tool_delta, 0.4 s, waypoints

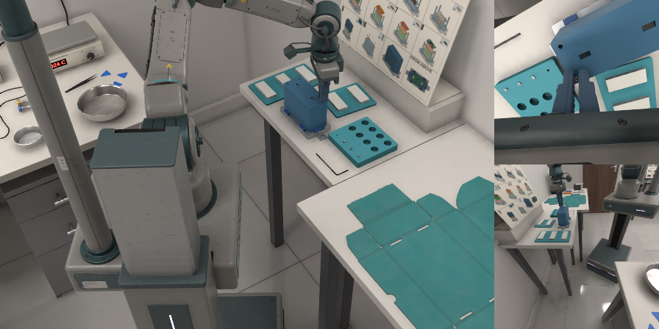R 137 984 1235, 0 100 0, -15 0 99, 5. Base. Camera 1899, -4 70 71, 100 6 0

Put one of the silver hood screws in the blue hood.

R500500500500500488510 B500500500
